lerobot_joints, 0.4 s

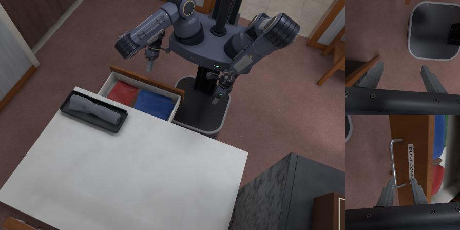R joints 29 91 -45 138 -34 -100 -96, 211 -320 759, 59 0 -81, 81 -1 59, 30. L joints -10 50 -2 135 -103 12 21, 293 111 841, 0 -12 -99, -100 1 0, 73. Torso joints 590. Base. Camera 1055 96 1940, -45 -13 -88, -36 93 5
{"right_j1.pos": 28.9, "right_j2.pos": 91.1, "right_j3.pos": -45.2, "right_j4.pos": 138.2, "right_j5.pos": -34.2, "right_j6.pos": -99.5, "right_j7.pos": -96.0, "right_grip.pos": 27, "left_j1.pos": -9.8, "left_j2.pos": 50.2, "left_j3.pos": -1.7, "left_j4.pos": 134.6, "left_j5.pos": -102.6, "left_j6.pos": 12.1, "left_j7.pos": 21.1, "left_grip.pos": 66, "t1.pos": 589.8, "forward.pos": 0.0, "left.pos": 0.0, "turn_left.pos": 0.0}

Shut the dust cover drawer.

{"right_j1.pos": 43.3, "right_j2.pos": 97.0, "right_j3.pos": -37.0, "right_j4.pos": 127.8, "right_j5.pos": -37.1, "right_j6.pos": -104.6, "right_j7.pos": -107.6, "right_grip.pos": 30, "left_j1.pos": -9.8, "left_j2.pos": 50.4, "left_j3.pos": -1.7, "left_j4.pos": 134.4, "left_j5.pos": -102.7, "left_j6.pos": 12.1, "left_j7.pos": 21.1, "left_grip.pos": 66, "t1.pos": 590.2, "forward.pos": 0.0, "left.pos": 0.0, "turn_left.pos": 0.0}
